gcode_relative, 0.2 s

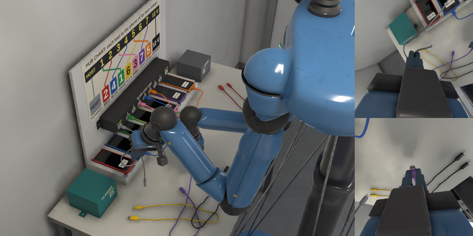R 376 -11 863, 0 0 -100, -75 -66 0, 15. L 468 203 1055, 47 -1 -88, -63 -71 -32, 3. Base. Camera -89 1056 2106, 33 -68 -66, -90 -44 1

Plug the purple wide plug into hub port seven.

T1 G91 G1 X-0.6 Y-35.0 Z14.0 A0.3 B-0.1 C0.0 S0.3
T2 G91 G1 X0.0 Y0.0 Z0.0 A0.0 B0.0 C0.0 S5.0
